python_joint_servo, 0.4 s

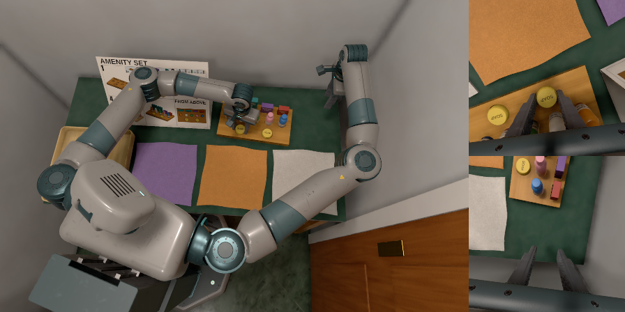R joints 93 42 -85 64 -91 97 -82, 738 -406 168, 0 0 -100, 97 24 1, 44. L joints 79 2 -86 87 -101 93 -98, 563 -110 35, -1 0 -100, 3 100 0, 44. Torso joints 633. Base. Camera 57 -270 1161, 32 12 -94, 35 -94 0
right.servo_j([1.621, 0.731, -1.479, 1.122, -1.596, 1.691, -1.425])
right.gripper.move(0.044)
left.servo_j([1.380, 0.037, -1.508, 1.512, -1.762, 1.615, -1.704])
left.gripper.move(0.044)
torso.move(0.633)
base.move(0.000, 0.000, 0.000)

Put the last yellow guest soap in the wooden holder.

left.servo_j([1.379, 0.044, -1.506, 1.520, -1.765, 1.610, -1.703])
left.gripper.move(0.056)
